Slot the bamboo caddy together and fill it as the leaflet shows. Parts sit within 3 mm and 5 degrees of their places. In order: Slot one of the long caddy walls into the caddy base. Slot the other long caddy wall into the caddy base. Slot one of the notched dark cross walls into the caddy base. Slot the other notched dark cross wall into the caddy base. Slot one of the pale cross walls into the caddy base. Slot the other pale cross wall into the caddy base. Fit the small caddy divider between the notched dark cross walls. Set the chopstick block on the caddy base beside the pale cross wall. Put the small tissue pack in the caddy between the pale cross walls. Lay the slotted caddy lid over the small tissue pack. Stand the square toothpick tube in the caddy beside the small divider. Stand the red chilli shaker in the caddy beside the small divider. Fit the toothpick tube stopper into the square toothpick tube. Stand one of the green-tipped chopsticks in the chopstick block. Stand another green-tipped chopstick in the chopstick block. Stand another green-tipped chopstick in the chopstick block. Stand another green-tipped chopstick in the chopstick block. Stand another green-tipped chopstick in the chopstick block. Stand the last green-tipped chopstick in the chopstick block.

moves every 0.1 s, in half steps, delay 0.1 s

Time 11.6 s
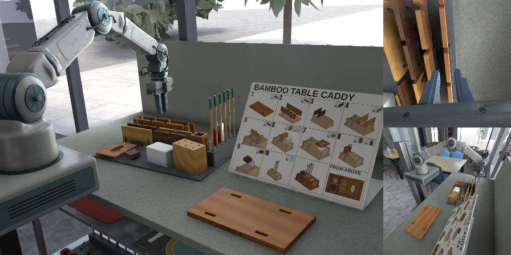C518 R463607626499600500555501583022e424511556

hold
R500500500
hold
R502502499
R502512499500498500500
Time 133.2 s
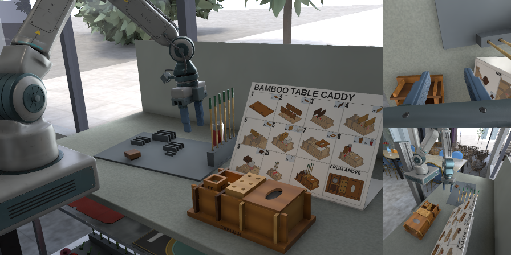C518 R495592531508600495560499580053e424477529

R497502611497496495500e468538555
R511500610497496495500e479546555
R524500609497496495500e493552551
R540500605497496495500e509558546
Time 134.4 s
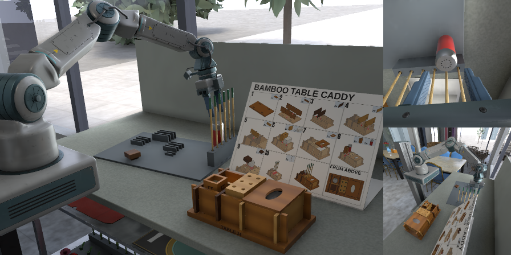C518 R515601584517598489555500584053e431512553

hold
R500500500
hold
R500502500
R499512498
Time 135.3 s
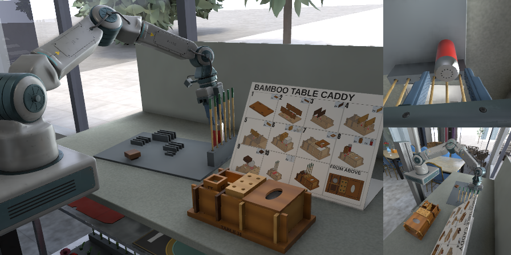C518 R515608584516598489555500584053e432516554

R500524500
R499514498
hold
R500500500
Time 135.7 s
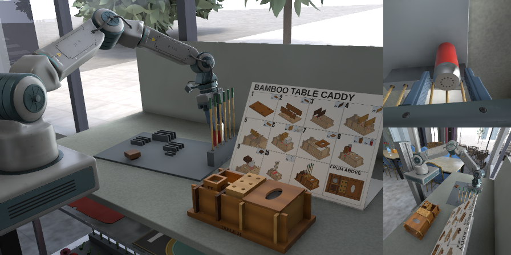C518 R515612584516598489555500584053e433518555

R498500501500500500460
R500500500500500500460
R500500500500500500460
hold
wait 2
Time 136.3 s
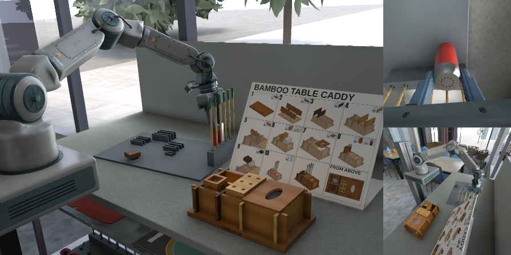C518 R515612584517598490555500584041e433518555

R500480500
R499456498
R493430492
R481418481500498500500
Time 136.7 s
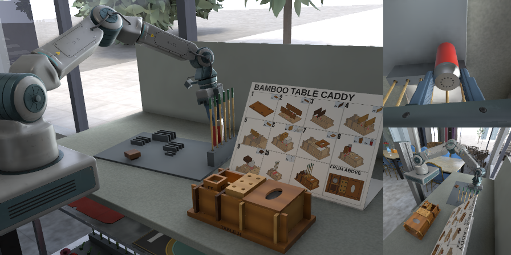C518 R515606584516598490555500584041e432516554

R461430458500486500500e451420481
R440452436500476500500e440408473
R434472418500472500500e442408462
R440482408498472501500e457412451
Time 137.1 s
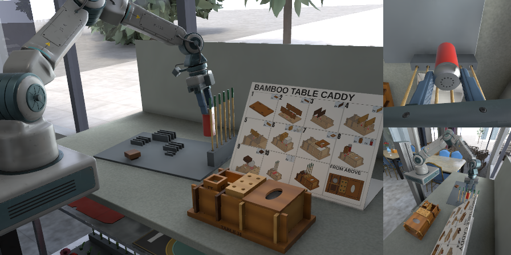C518 R505593574518598492544499590041e423499550

R455488399498470501500e477420442
R470486396498470501500
R489486392498470501500
R508484393500472500500
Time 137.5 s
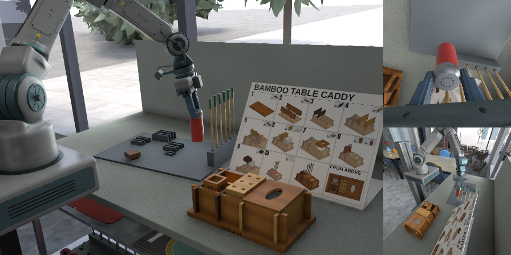C518 R497590553520598496523499597041e417482538

R525484394500472500500
R533484396500474500500
R537486398498474501500
R538486397500474500500
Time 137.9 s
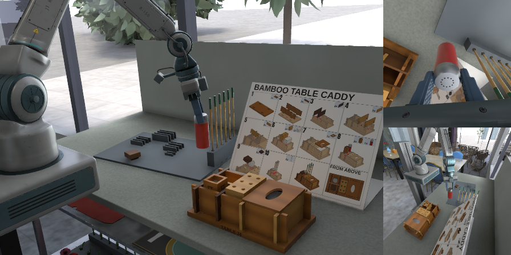C518 R502587530520598501504499600041e424472522

R538486397500474500500
R538484397500474500500
R540484399500474500500
R540486399500474500500
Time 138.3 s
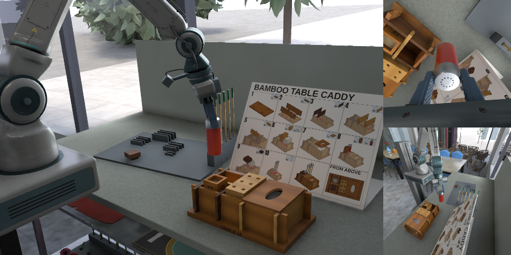C518 R511584508520598505484498599041e433468506

R535488407500476500500e531500451
R531494420500478500500
R519510451
R509524476499494498500
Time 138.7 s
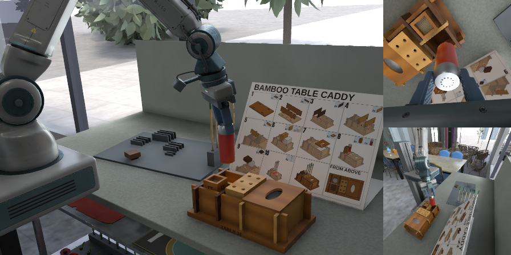C518 R518583490519598509468498595041e440467495

R501520495
hold
R500498500
hold
R500500500500500500505
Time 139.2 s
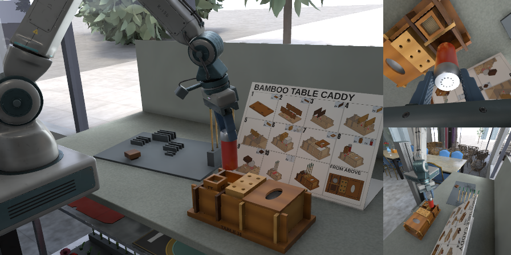C518 R518586488520598508466499594041e443469493

R497510499
R496522498
R496526498500502500500
R497526499
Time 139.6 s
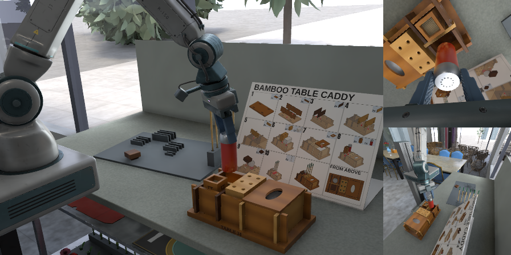C518 R518588488520598508466499594041e444470493

R497522499
R497520499
R498526501
R500536500
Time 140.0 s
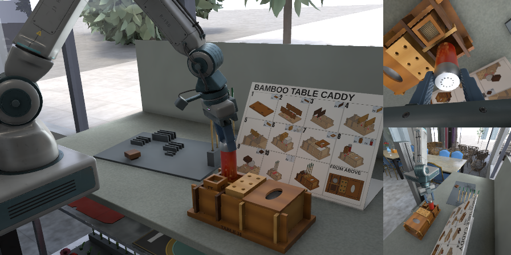C518 R518593488520598508467498594041e447471493

R500548500
R499552498
R497550499
R500542500
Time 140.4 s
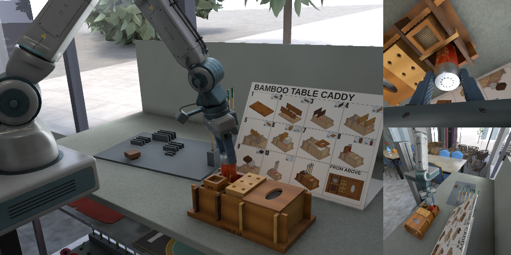C518 R518603488520598508467499595041e453476492

R500530500
R500520500
R498510501
hold
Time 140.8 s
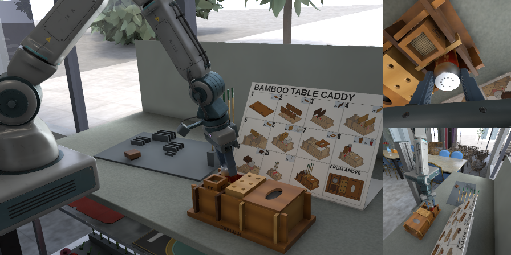C518 R518610488520598508467498594041e458479490

hold
R500502500501500502510
R500500500
hold
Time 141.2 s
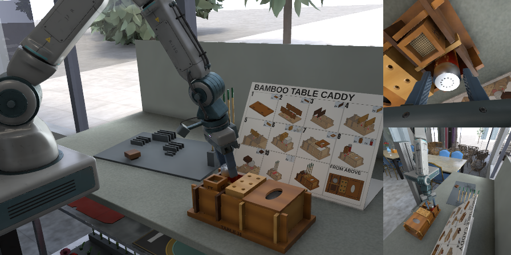C518 R518610488519598509467498594051e458479490

hold
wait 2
R500480500
R497460502
R481452519498498501500
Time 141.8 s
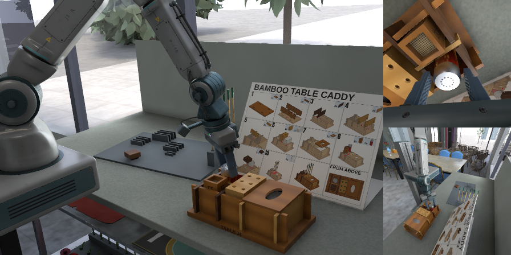C518 R518609488519598509467498594051e457479490

R464460538497496502500
R448480562498494504500
R433500575498492504500
R425510580499492505500
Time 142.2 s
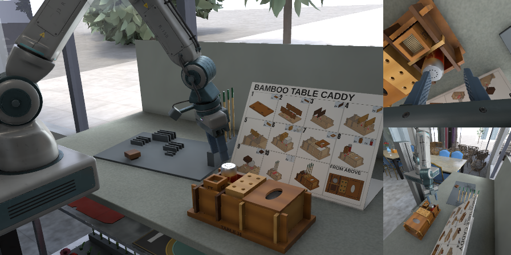C518 R511601495518598508465499594051e448473496

R424512583497492507503
R426512582497492507500e459496555
R426512582498492504500e456498555
R426510582498492504500
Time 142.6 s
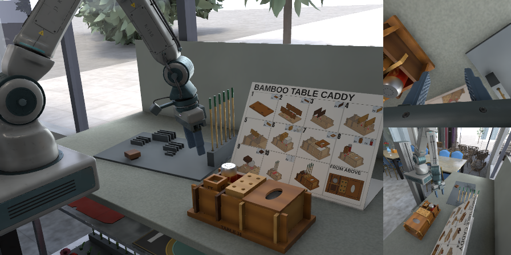C518 R495603513513599507459499591054e440471506

R427510581499492505500
R426510582497492507500
R426512582497492507500
R426512582499492505500
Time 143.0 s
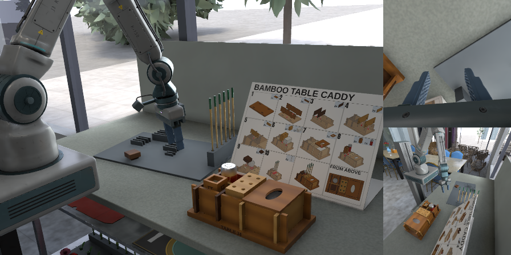C518 R479606530509599506454499589054e430471517

R427510581499492505503
R427510581498492504500
R426510582498492504500
R424512583499492505500
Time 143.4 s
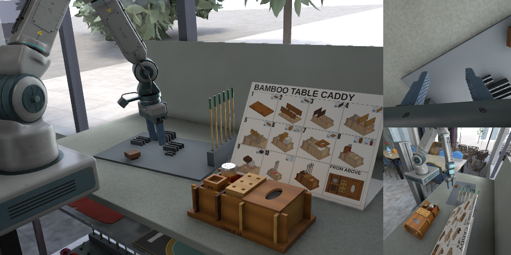C518 R463608548506600504449499586057e419473527

R426510582499492505500
R427510581497492507500
R429514580497492507500
R442532566498494504500e465534542
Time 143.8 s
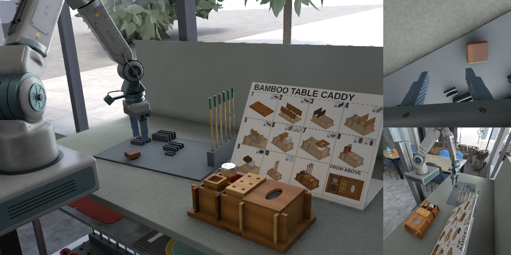C518 R447610565502600502444499583057e408477535

R458548546499496503500e482540544
R478550525
R494540509501498502500
R500522500
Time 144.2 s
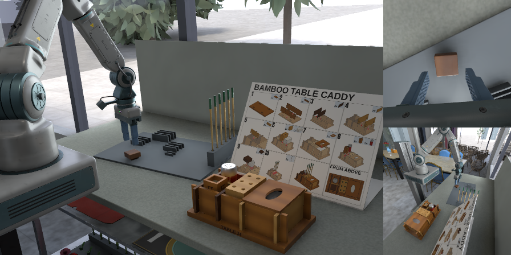C518 R437619576499600500441499581057e404485544

hold
R500500500
hold
R502502499
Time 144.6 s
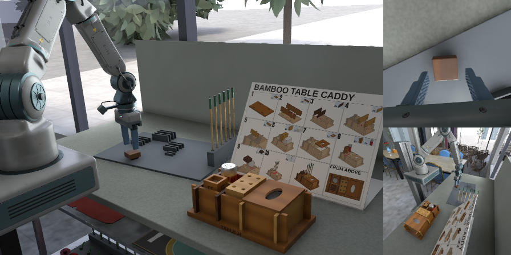C518 R437622576499600501441499581057e406487546

R501510497502500499500
R501520497
R502526496
R501528497
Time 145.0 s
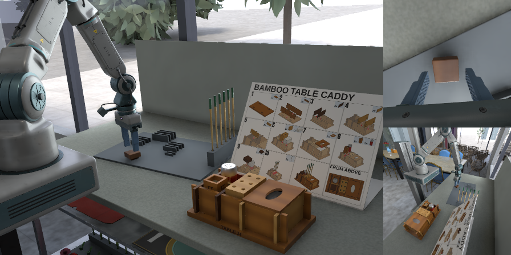C518 R437624576499600502441498581057e407488546

R500526500
R500522500
hold
hold
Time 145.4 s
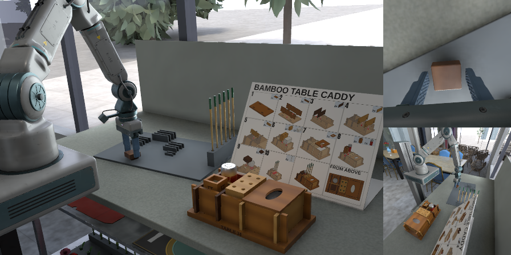C518 R437629576499600502441498581057e410492548

hold
R500500500500500500460
R500500500500500500460
R500500500500500500460
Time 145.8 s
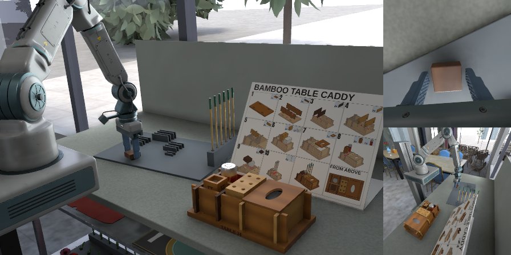C518 R437630576499600502441498581052e410492549

R500500500500500500490
R500500500500500500490
R500500500500500500490
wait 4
R504482495
R509462488
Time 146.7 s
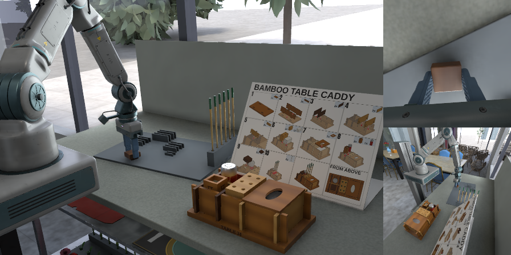C518 R437630576499600501441498581043e410492549

R525458464500498500500
R542466437500496500500
R557470421500496500500
R560470414500494500500
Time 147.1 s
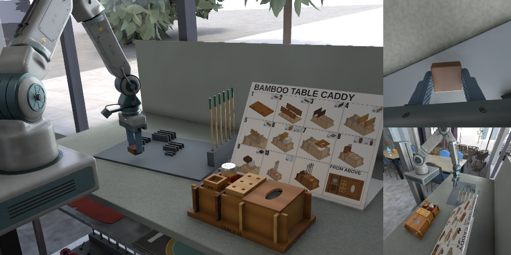C518 R444622566499600502440498580043e413485542

R559472413500494500500
R561474412499494498500e542472449
R563474411497494499500e537476449
R561472412498494501500e538476447
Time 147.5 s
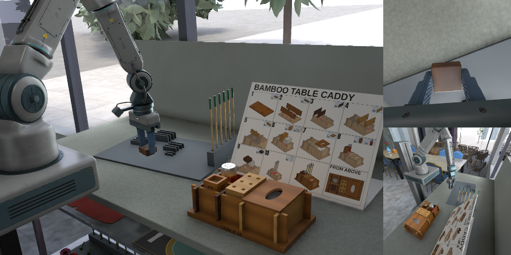C518 R457616548500600502436498577043e424478530

R561472412500494500500
R562472413500494500500
R560472414
R560472414499496498500
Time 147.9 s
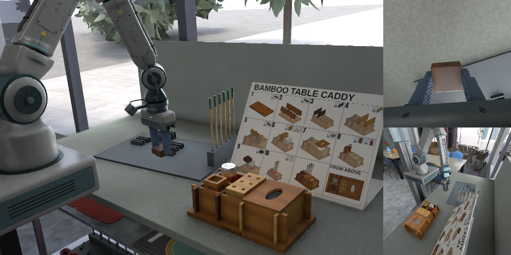C518 R471610529500600502433498574043e432473518

R561472412499494498500
R561474412498494501500
R562474413498494501500
R562474413500494500500
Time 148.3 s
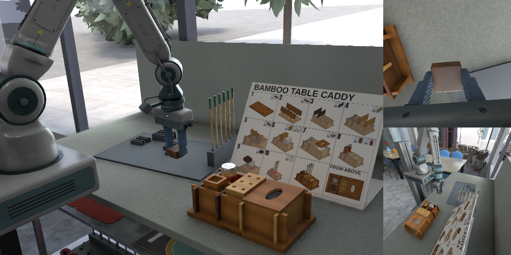C518 R484604510500600502430499571043e438470506

R561472412499494498500
R562472413499494498500e521502462
R563472415500494500500e523506465
R562478416500494500500
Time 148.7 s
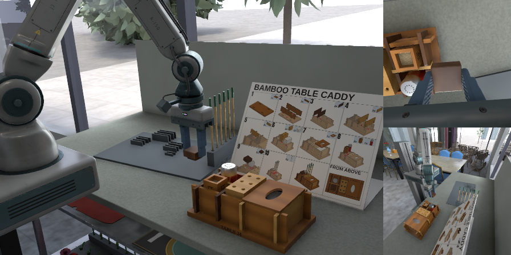C518 R497598492500600502426499568043e443469496

R552500424
R539524444500498500500
R522536470499498498500
R510536489
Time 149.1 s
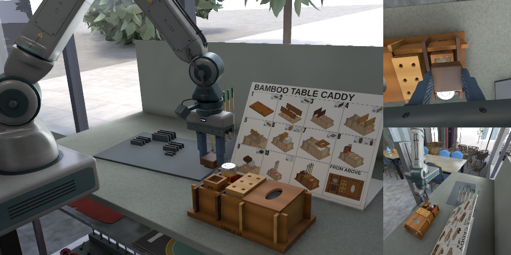C518 R507599477500600502425499566043e450473489

R500522500
R498508501500500500500
hold
hold
R500500500505500497500
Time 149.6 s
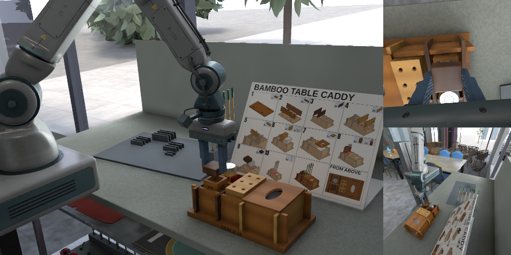C518 R508603477501600502424499565043e454476488

R503500501510500494500
R502500499509500492500
R502498499508500493500
hold
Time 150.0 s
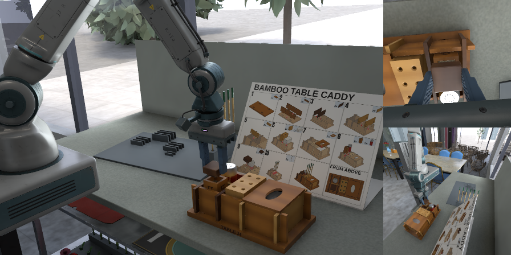C518 R508603477504600507424499565043e453475484

R500500500503500498500
hold
R500500500500500500500
hold
